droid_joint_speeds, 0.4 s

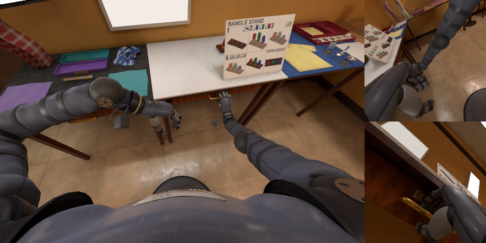R joints 42 10 -92 2 80 72 15, 701 -283 683, 95 14 -27, 26 4 96, 32, tips 14 20 124, 22 65 124, 4 69 124, -13 73 122, -28 74 110. L joints 66 50 -68 135 85 -58 15, 328 30 913, -20 -18 -96, -35 93 -10, 29, tips 15 -25 124, 21 -69 125, 4 -69 125, -13 -69 122, -28 -71 109. Torso joints 605. Base. Head -3 58. Camera 117 -4 1302, 53 -3 -85, -5 -100 0

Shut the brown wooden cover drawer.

[0.00, -0.03, -0.01, -0.07, -0.01, 0.01, 0.03, 0.51, 0.000, 0.011, 0.003, -0.005, 0.016, 0.000, 0.000, 0.008, 0.000, 0.000, 0.000, 0.000, 0.002, 0.002, -0.002, 0.00, 0.00, 0.00, 0.00, 0.00, 0.00, 0.00, 0.70, 0.000, 0.000, 0.000, 0.000, 0.000, 0.000, 0.000, 0.000, 0.000, 0.000, 0.000, 0.000, 0.000, 0.000, 0.000, 0.000, 0.000, 0.000, 0.000, 0.00, 0.00]
